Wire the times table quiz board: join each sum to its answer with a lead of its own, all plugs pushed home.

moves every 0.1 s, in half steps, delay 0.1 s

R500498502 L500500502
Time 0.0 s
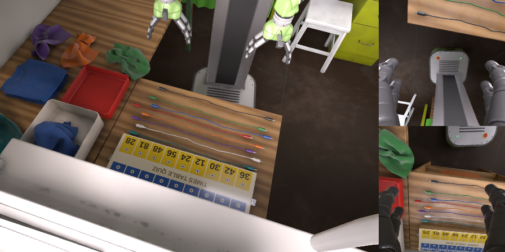C561 R488663439500600500599500484126t518426647i518574647m482574647r482426647e519628504 L579669421500600500401500516126t518574647i518426647m482426647r482574647e616622487

B504498498
R502500502 B513494493
L500498500 B526489486
B538484480
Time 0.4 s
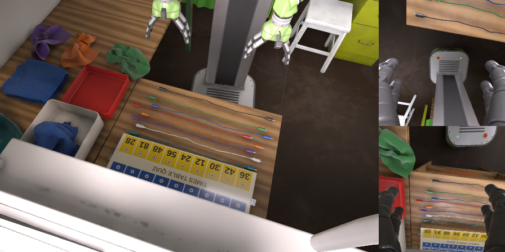C561 R486663439500600500598500483126t518426647i518574647m482574647r482426647e518628503 L577669419500600500402500517126t518574647i518426647m482426647r482574647e614622485

B547479476
B550477474
B550477474
B546480476
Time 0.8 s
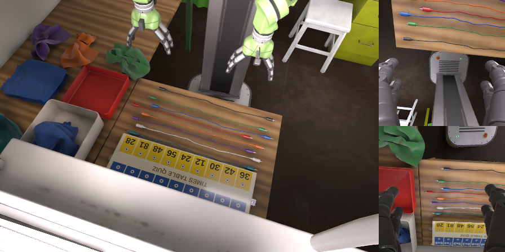C561 R468664425500600500597500476126t518426647i518574647m482574647r482426647e506628490 L557669400500600500403500524126t518574647i518426647m482426647r482574647e601622466

B537484480
B525489486
B513494493
R508494507 B509498498
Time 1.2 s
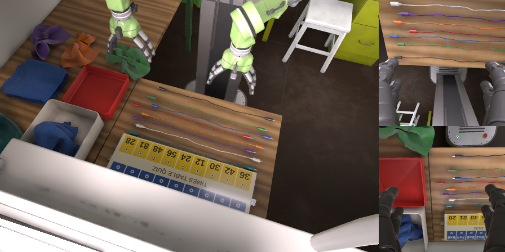C561 R454664418501600500596500471126t518426647i518574647m482574647r482426647e495628480 L542669388501600500404501529126t518574647i518426647m482426647r482574647e589622451

B516500500
B530501500
B540501500
B545500500
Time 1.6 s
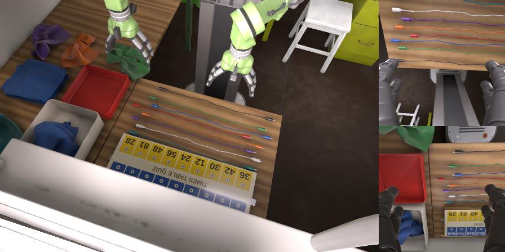C561 R454662414500600499596500471126t518426647i518574647m482574647r482426647e492628473 L542668383500600499404500529126t518574647i518426647m482426647r482574647e586622444

B544500501
B538500501
B525500500
hold
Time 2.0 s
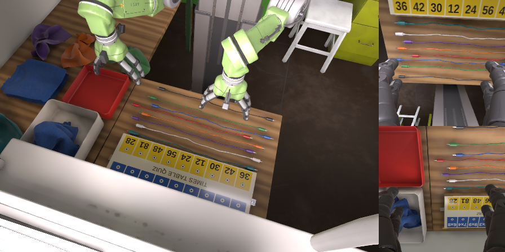C561 R447664392500600501596500471126t518426647i518574647m482574647r482426647e487628456 L535670362501600501404500529126t518574647i518426647m482426647r482574647e581622427

hold
hold
hold
hold
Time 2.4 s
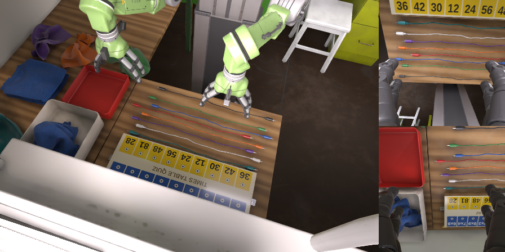C561 R448663396500600500596500471126t518426647i518574647m482574647r482426647e487628455 L536668366500600499404500529126t518574647i518426647m482426647r482574647e581622425

hold
hold
hold
hold
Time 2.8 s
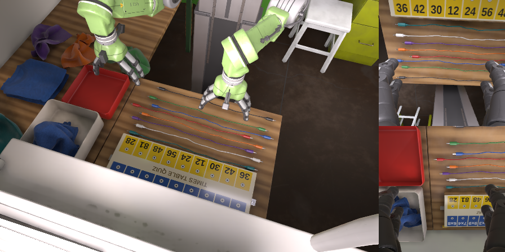C561 R447664393500600500596500471126t518426647i518574647m482574647r482426647e487628454 L535669363500600500404500529126t518574647i518426647m482426647r482574647e580622424

hold
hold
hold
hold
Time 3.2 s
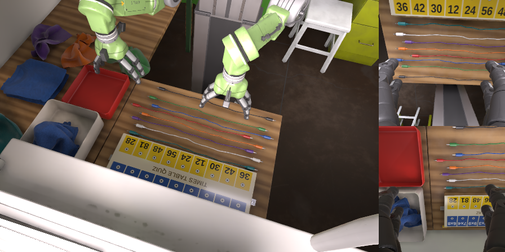C561 R448663394500600500596500471126t518426647i518574647m482574647r482426647e487628454 L535669364500600500404500529126t518574647i518426647m482426647r482574647e580622424

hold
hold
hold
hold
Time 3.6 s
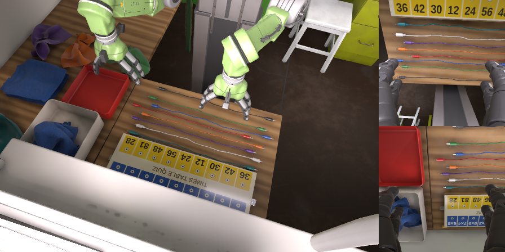C561 R447664394500600500596500471126t518426647i518574647m482574647r482426647e487628454 L535669363500600500404500529126t518574647i518426647m482426647r482574647e580622424

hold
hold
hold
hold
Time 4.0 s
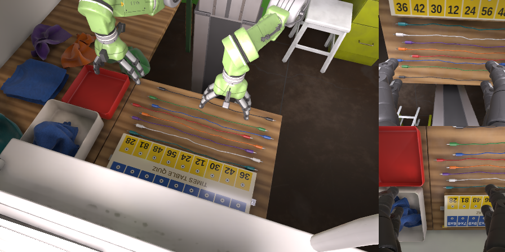C561 R447663394500600500596500471126t518426647i518574647m482574647r482426647e487628454 L535669364500600500404500529126t518574647i518426647m482426647r482574647e580622424

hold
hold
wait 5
R500498500 L500498500t500499500i500501500m500501500r500499500
R497498488t500506500i500494500m500494500r500506500 L497498488t500494500i500506500m500506500r500494500
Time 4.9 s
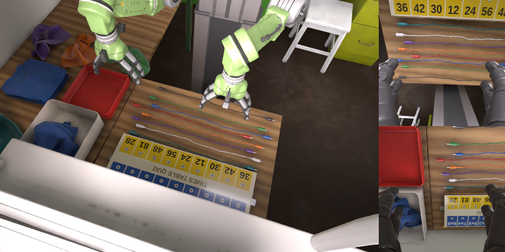C561 R447663394500600500596500471126t518426647i518574647m482574647r482426647e487628454 L535669364500600500404500529126t518574647i518426647m482426647r482574647e580622424

R492496474t500512500i500489500m500489500r500511500e487488479 L492496474t500488500i500512500m500512500r500488500
R485492451t500511500i500489500m500489500r500511500e476480461 L485492453t500489500i500512500m500512500r500488500
R478488431t500509499i500490499m500490499r500511499e466474444 L480488431t500491500i500511500m500511500r500489500
R473482412t500506500i500489500m500489500r500511500e459468426 L477486413500496500500t500494500i500511500m500511500r500489500
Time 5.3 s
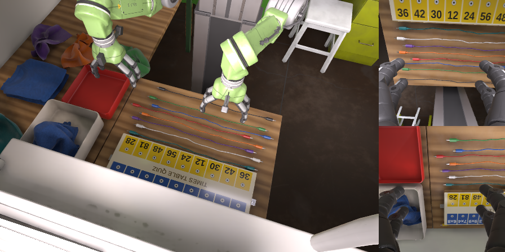C561 R446663388500600500596500471111t518437647i518563647m482563647r482437647e484626450 L534668358500600500404500529109t518563647i518437647m482437647r482563647e577621420

R468474398t500505500i500489500m500489500r500511500e457458417 L476482403500490500500t500495500i500511500m500511500r500489500
R470464396t500505500i500488500m500488500r500512500e457454415 L484478409498480502500t500495500i500511500m500511500r500489500
R474454399496500502500t500507500i500489498m500489498r500511498e461460412 L495474422498468502500t500493500i500511497m500511497r500489497
R478442405494500502500t500508500i500489493m500489493r500511493e463460416 L510470439498454502500t500492499i500511492m500511492r500489492
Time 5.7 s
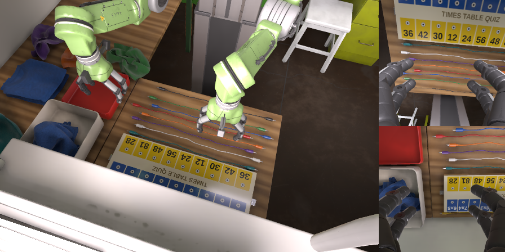C561 R440659368501600501596500471090t518444647i518550647m482550647r482450647e475617433 L529665339500600501402500522089t518555647i518450647m482450647r482550647e568617404

R480434409492500502500t500508500i500488487m500488487r500512487e465454418 L521468451498444502500t500491500i500512487m500512487r500488487
R482430409492500502500t500509497i500488486m500488486r500512486 L525468456498438502500t500491497i500512487m500512487r500488487
R482430409492500502500t500509494i500489491m500489491r500511491 L525470456498436502500t500491493i500511491m500511491r500489491
R480430409492500502500t500509490i500490496m500490496r500510496 L523468456500436502500t500491490i500510496m500510496r500490496
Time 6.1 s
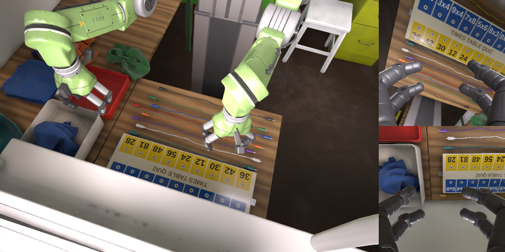C561 R435647349500600499596500471063t518455646i518534635m482534635r482467635e468607416 L532659328499600501401499485062t518545646i518467635m482467635r482534635e566615395

R481434413t500511487i500497499m500497499r500502499 L523468456500438502500t500489487i500502499m500502499r500498499
R483444427494502502500t500511490i500496499m500496499r500504499 L523470458500438502500t500489491i500504500m500504500r500496500
R488454443t500509495 L524470460500438502500t500492495
R494470466494500502500t500507498i500497500m500497500r500503500 L522468465500436502500t500494499
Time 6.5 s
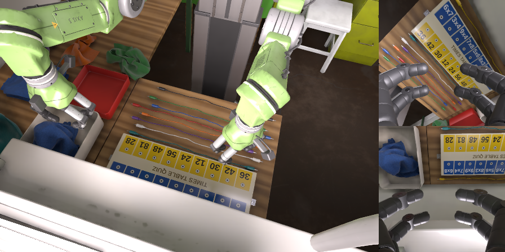C561 R431634330499600496595500470041t518469632i518526631m482526631r482474631e462596400 L537653318497600500418498443041t518530632i518474631m482474631r482526631e566612387

R499480484t500497502i500496499m500496499r500504499 L522466465500436502500t500504503i500503499m500503499r500497499e502480464
R500492496t500504497i500489496m500489496r500511496 L520468467500438502500t500497500i500501500m500501500r500499500e502472470
Rt500501499i500499500m500499500r500501500 L518470467498438502500e502474470
Rt500507497i500495498m500495498r500505498 L516474471500438502500t500495498i500499500m500499500r500501500e500482470
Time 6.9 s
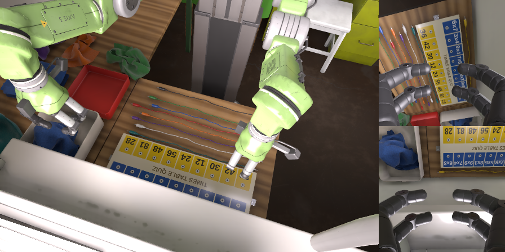C561 R430630325498600494595500470032t518473632i518521629m482521629r482479629e461592396 L541647310496600499452497412035t518528633i518477630m482477630r482523630e567608381

Rt500501501i500506502m500506502r500494502 L514474473500438502500e501480476
L513476477500436502500e501484476
R502498504i500505502m500505502r500495502 L511478479500436502500e499488480
L509480481500436502500e499488478
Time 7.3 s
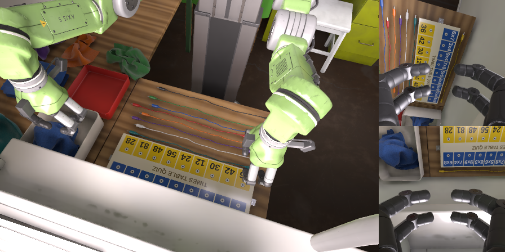C561 R430630325498600494595500470029t518477630i518521630m482521630r482479630e461593396 L544642304495600497496497400031t518524631i518476630m482476630r482524630e567604376

R502496504 L509476481500438502500e499484480
L509478481500438502500e499484478
L507478480500436502500e497484478
L505478480500436502500e495484476
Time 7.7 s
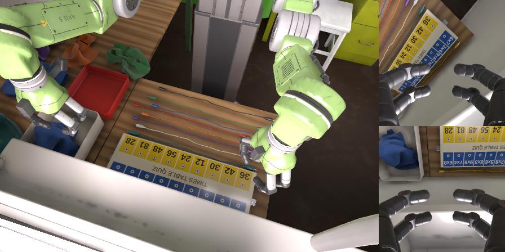C561 R430630325498600494595500470031t518476631i518523631m482523631r482477631e461593396 L545638299496600496540498408031t518523631i518476630m482476630r482524630e567601372

L505480480500436502500e495482476
L503478478500438502500e495480476
L503478478500438502500e495480476
Re498498496 L501480480500444502500e494488474
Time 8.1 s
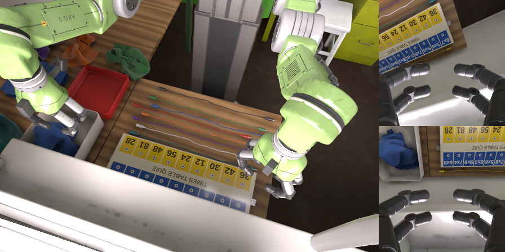C561 R430630325498600494595500470031t518476631i518523631m482523631r482477631e461593396 L546634294497600495577499436031t518523631i518476630m482476630r482524630e567597368

L501482484500452502500
L501488488500466500500
L502490494498478500500
L502496500498488500500
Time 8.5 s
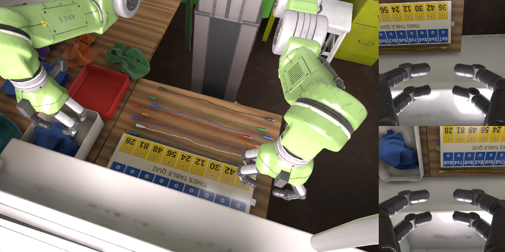C561 R430630325498600494595500470031t518476631i518523631m482523631r482477631e461593396 L546630290498600494594500466031t518523631i518476630m482476630r482524630e566595364

hold
hold
hold
L500498502
hold
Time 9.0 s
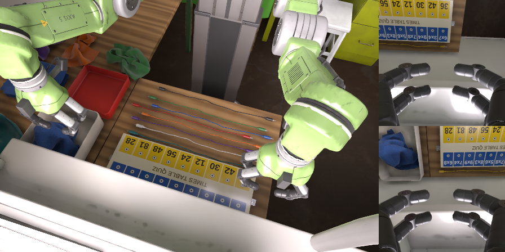C561 R430630325498600494595500470031t518476631i518523631m482523631r482477631e461593396 L546630289498600493596500471031t518523631i518476630m482476630r482524630e566595364

R502498504
R502496504
hold
hold
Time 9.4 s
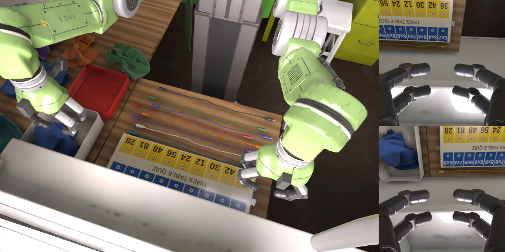C561 R430630325498600494595500470031t518476631i518523631m482523631r482477631e461593396 L546630289498600493596500471031t518523631i518476630m482476630r482524630e566595364

hold
Re498498498 Le500498496
R502502504 L502502504
R502510504e498510498 L502510504e500510496
R502520504e498522496 L500518504e500520494
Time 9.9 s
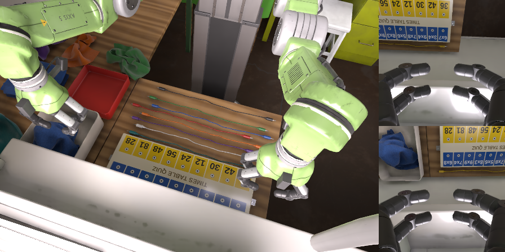C561 R430630325498600494595500470031t518476631i518523631m482523631r482477631e461592396 L546630289498600493596500470031t518523631i518476630m482476630r482524630e566595364

R500526504e498530496 L500526504e498528494
R500532502e498534496 L500534502e500534494
R500540502e498542496 L502542502e500542496
R502548502e498548496 L502548502e500548496
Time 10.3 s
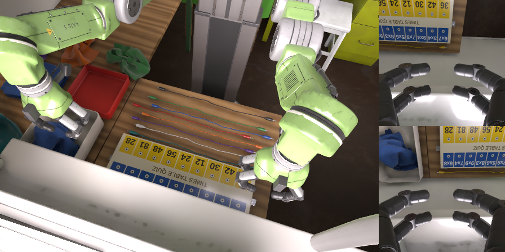C561 R430635325498600494595500470031t518476631i518523631m482523631r482477631e461598396 L546636289498600493596500471031t518523631i518476630m482476630r482524630e566601364

R502554504e500554498 L502554504e500554496
R502558504e500556498 L500558504e500556496
R500554504e498554498 L500554504e500552496
R500548504e498548496 L500546504e500548496
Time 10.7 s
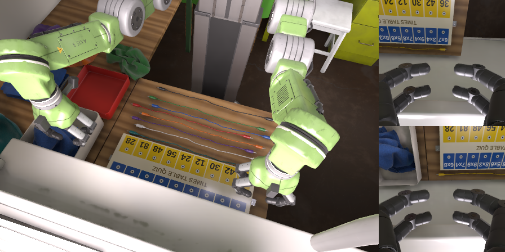C561 R430647325498600493595500470031t518476631i518523631m482523631r482477631e461609397 L546647289498600493596500471031t518523631i518476630m482476630r482524630e566612364

R500544504e498544496 L502542504e500544496
R502544502e498544496 L502542504e500544496
R502544502e498544496 L502544502e500544494
R502542504e498544496 L502542502e500544494
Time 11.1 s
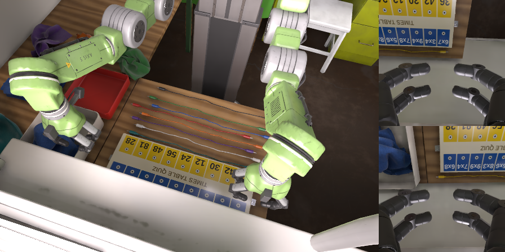C561 R430657325498600494595500470031t518476631i518523631m482523631r482477631e461619397 L546657289498600493596500471031t518523631i518476630m482476630r482524630e566622364

R500542504e498544498 L502542502e500544496
R500540502e498542496 L500540504e500542496
R502540502e498540496 L500540504e500542496
R502538502e500540496 L500538504e500540496
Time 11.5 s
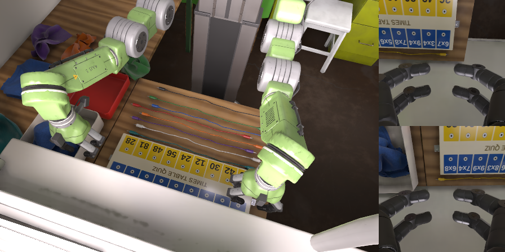C561 R430666325498600494595500470031t518476631i518523631m482523631r482477631e461628397 L546666289498600493596500471031t518523631i518476630m482476630r482524630e566631364

R502538504e498540498 L502540502e500540496
R500538504e498540498 L502538502e500538496
R500538504e498540498 L502538502e500538496
R500538502e498540496 L500538504e500540496
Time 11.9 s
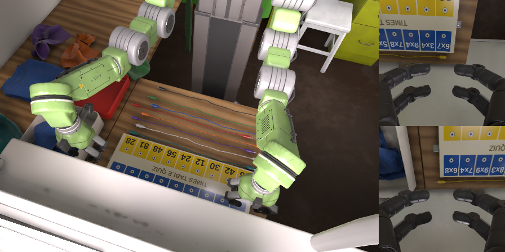C561 R430674325498600493595500470031t518476631i518523631m482523631r482477631e461637397 L546675289498600493596500471031t518523631i518476630m482476630r482524630e566639364

R502540502e498542496 L500542504e500542496
R502540502e500540496 L500540502e500542496
R502538502e500540498 L502538502e500540496
R500538502e498540498 L502536502e500538496
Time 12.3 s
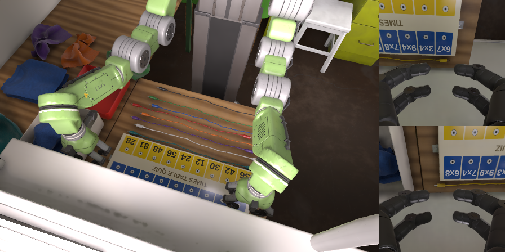C561 R430683325498600494595500470031t518476631i518523631m482523631r482477631e461645396 L546684289498600493596500471031t518523631i518476630m482476630r482524630e566648364

R500538504e498540498 L502540504e500540496
R500536504e498538498 L500538504e500538496
R502536502e500536498 L500536504e500538496
R502536502e500536496 L500534502e500536496
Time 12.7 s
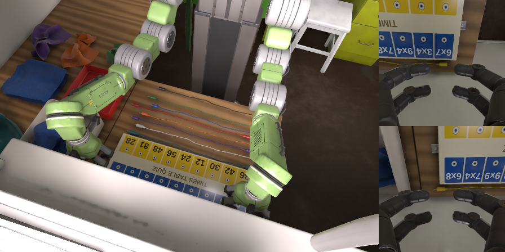C561 R430691325498600494595500470031t518476631i518523631m482523631r482477631e461653397 L546692289498600493596500471031t518523631i518476630m482476630r482524630e566656364

R502534502e498538496 L502534502e500536496
R500534502e498538496 L502534502e500536496
R500536504e498536498 L500536502e500538496
R500534504e498536498 L500534504e500536496
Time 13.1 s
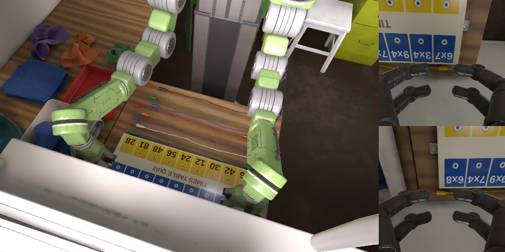C561 R430699325498600494595500470031t518476631i518523631m482523631r482477631e461661396 L546699289498600493596500471031t518523631i518476630m482476630r482524630e566664364

R502532502e498536498 L500532504e500534496
R502530502e498532496 L502530504e498534496
R502524502e498528496 L500524502e498528494
R500514502e498520496 L500516502e498518494
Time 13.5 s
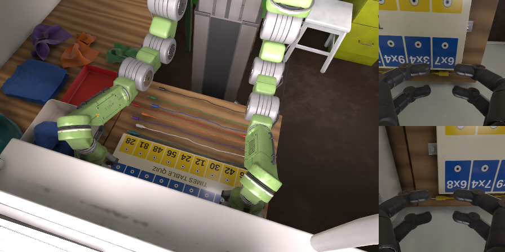C561 R430706325498600494595500470031t518476631i518523631m482523631r482477631e461668396 L546706289498600493596500471031t518523631i518476630m482476630r482524630e566671364

R500506502e498510496 Le498508496
Re498502498
hold
hold
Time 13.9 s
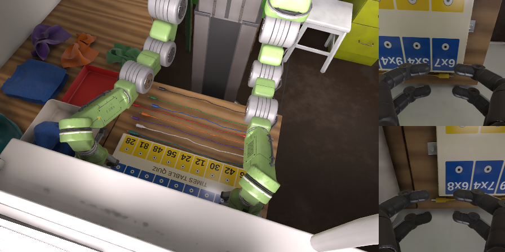C561 R430708325498600494595500470031t518476631i518523631m482523631r482477631e461671396 L546708289498600493596500471031t518523631i518476630m482476630r482524630e566674364

L502500502
hold
R498504494494500500500 L500504492496500502500
R493510482488500503500 L495510480490502505500
R488522467482502507500 L492518464482502505500
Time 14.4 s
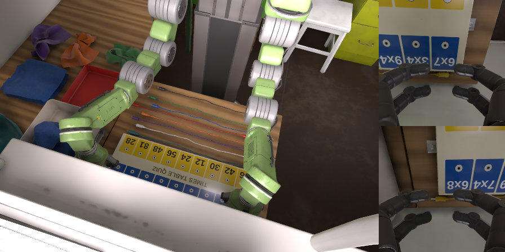C561 R430709324498600491595500470031t518476631i518523631m482523631r482477631e461672396 L546709288497600492596500470031t518523631i518476630m482476630r482524630e566674363

R483528453477502509500 L489526453476500507500
R481532447472500508500 L489530445475500510500
R479532447470500508500 L488530443473502510500
R483534457476502507500 L489530449476502507500
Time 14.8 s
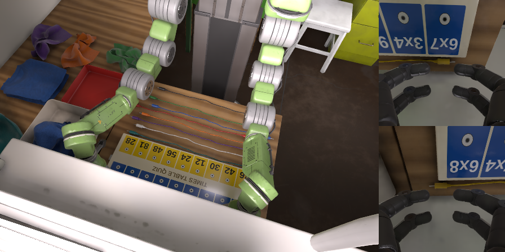C561 R426715314493597476595500470031t518476631i518523631m482523631r482477631e461679395 L543715277492597477595500469031t518523631i518476630m482476630r482524630e566681362

R488538469 L491532458482500505500
R495540480500500500500 L494536474496500502500
R498542492510500497500 L499542490508500498500
R500538500512500495500 L502540498512500495500
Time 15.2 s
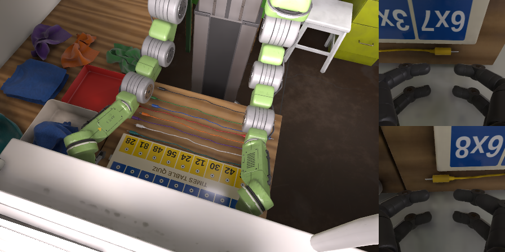C561 R424723307491595471595500469031t518476631i518523631m482523631r482477631e460683394 L541722269490595470595500469031t518523631i518476630m482476630r482524630e566685360

R500532502510500497500 L500536502510500497500
R502524502 L500526502506500498500
R502516502502500500500 L502518502
R502510504 L502512504
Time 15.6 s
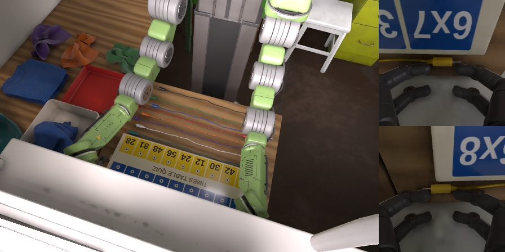C561 R424730307492597477595500469031t518476631i518523631m482523631r482477631e459681391 L541729269492597477595500469031t518523631i518476630m482476630r482524630e565682358

R500504504 L502508504
L500504502
Li500500501
hold
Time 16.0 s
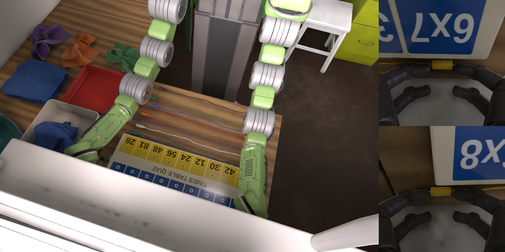C561 R424730307493597477595500469031t518476631i518523630m482523631r482477631e459682392 L542730269492597477595500469031t518523631i518477630m482476630r482524630e565683358

hold
hold
Rt500506500i500496501m500496500r500504500 Lt500496500i500503501m500504500r500496500
Rm500495500r500505500 Lt500495500i500504501m500505500r500495500
Rt500505500i500496501m500495500r500505500
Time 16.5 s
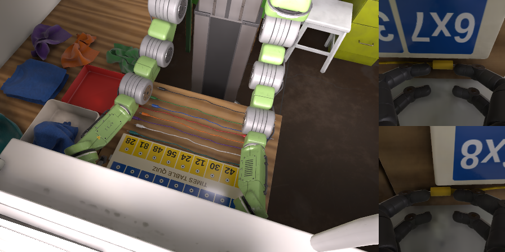C561 R424730307493597477595500469029t518478631i518523630m482523631r482477631e459682391 L541730269492597477595500469029t518522631i518477630m482477630r482523630e565683358

Rt500499500i500495501m500495500r500505500 Lt500502500i500504501m500505500r500495500
Rm500495500r500505500 Li500504501m500505500r500495500
Rt500498499i500496500m500495500r500505500 Li500504501m500505500r500495500
Ri500501500m500495500r500505500 Li500499501m500505500r500495500
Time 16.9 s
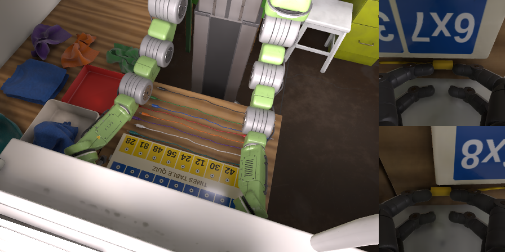C561 R423730307493597477595500469024t518479631i518518630m482516631r482484631e459682391 L541730269492597477595500469024t518522631i518482630m482483630r482517630e565683358

R500504502m500495500r500505500 Lm500505500r500495500
Rm500495500r500505500 Lm500505500r500495500
Rm500495500r500505500 Lm500505500r500495500
Rm500495500r500505500 Lm500505500r500495500
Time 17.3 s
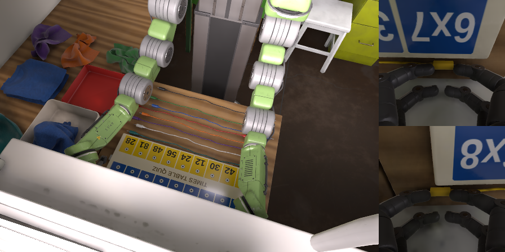C561 R424730307493597477595500469024t518478630i518518629m482511631r482489631e459682391 L541730269492597477595500469024t518522631i518482629m482489630r482511630e565683358

Rm500495500r500505500 Lm500505500r500495500
Rt500505499i500499500m500498498r500502498 Lt500496500i500500501m500501500r500499500
Rt500507498i500496499m500496496r500504496 Lt500494499i500503500m500503498r500497498
Rt500508498i500493498m500494495r500507495 Lt500492497i500506498m500506495r500494495
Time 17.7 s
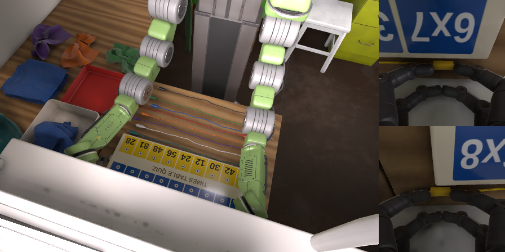C561 R424730307493597477595500469024t518479630i518518629m482507631r482493631e459682391 L541730269492597477595500469024t518522631i518482629m482493631r482507631e565683358

Rr500506496 Lt500493497i500508497m500507495r500493495
Rt500507498i500490497m500493497r500507497 Lt500492497i500510497m500508496r500492496
Ri500491497
Rt500507497
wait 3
R502502502
R502500502 L500500504
R502496502498500500500 L500496504
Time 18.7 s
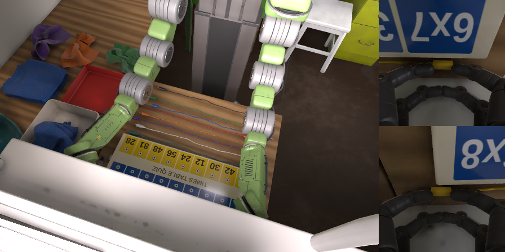C561 R423730307493597477595500469022t518481631i518519630m482506630r482494630e459682391 L542730269493597477595500469022t518519631i518482630m482494630r482506630e565682358

R502486504496500500500 L500488506498500502500
R502474506494500502500 L502474506494500502500
R503458510490500503500 L504458508490500503500
R505448510488500505500 L505448510488500503500
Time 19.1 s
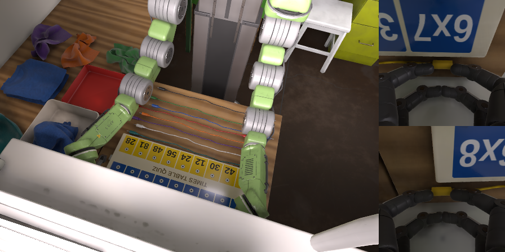C561 R423728307492597475595500469022t518482631i518519631m482506630r482494630e460683393 L542728269492597475595500469021t518519631i518481631m482494630r482506630e565684359

R503444510488500505500 L505444510488500505500
R502448508488500505500 L502446508488500505500
R502460506490500503500 L502460506490500503500
R502474504i500490495m500493496r500507496 L500476506494500502500
